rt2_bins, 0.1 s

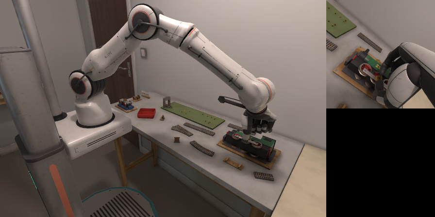R 474 -549 936, 2 0 -100, 100 5 2, 6, tips 25 46 154, 27 84 156, 9 63 99, -14 59 89, -31 57 80. Camera -232 -722 1376, 65 63 -42, 69 -72 -2

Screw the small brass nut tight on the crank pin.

0 128 128 128 128 128 128 254 125 130 128 131 126 128 128 128 128 128 128 128 128 128 128
